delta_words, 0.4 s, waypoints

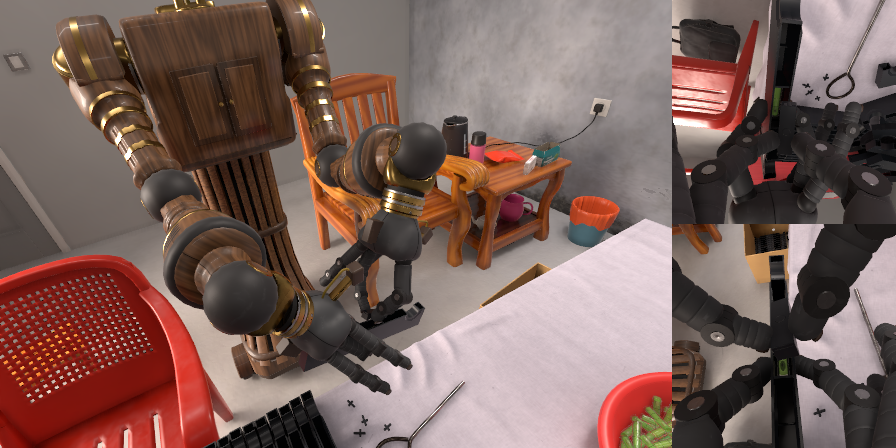R -10 427 339, 51 78 36, 51 6 -85, 10, tips 0 -15 144, 23 78 145, 0 12 146, -23 78 145. L 11 379 348, -35 86 -38, 62 -10 -78, 8, tips 0 15 145, 23 -91 139, 0 -11 147, -23 -91 139. Camera 528, -6 54 84, 99 11 0

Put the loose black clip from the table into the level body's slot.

R right 0 close 10t500525487i500500500m500464477r500500500 L left 1 down 3 tipaway 0 close 8t500496498i500499500m500507497r500499500
